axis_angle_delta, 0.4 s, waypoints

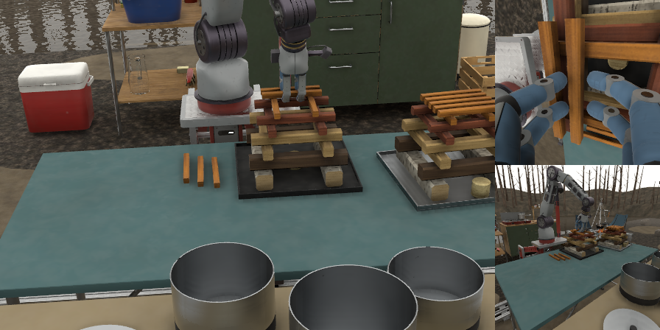R 617 172 203, -40 0 -92, 92 0 -40, 20, tips 18 -18 146, 18 18 146, -18 18 146, -18 -18 146. Base. Camera 2272 8 820, -90 2 -44, 5 100 -4

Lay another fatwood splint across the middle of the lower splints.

position: 0.0 -0.1 2.4; rotation: 0.09 -0.17 -0.98 1.3; gripper: 2.1; thumb: 0.0 -0.1 0.0; index: 0.0 0.1 0.0; middle: 0.0 0.1 0.0; ring: 0.0 -0.1 0.0
base: 0.0 0.0 0.0
